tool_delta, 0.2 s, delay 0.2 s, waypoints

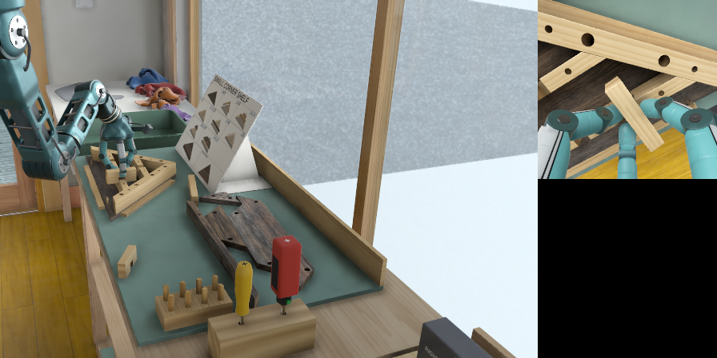R -398 639 1529, 7 99 -7, -59 -2 -81, 17, tips 0 -14 150, 21 12 153, -11 7 149. Base. Camera 725, 2 39 92, 100 -4 0

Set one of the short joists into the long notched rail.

R502501500500500500501t500493501i497498498m494503502 B500500500
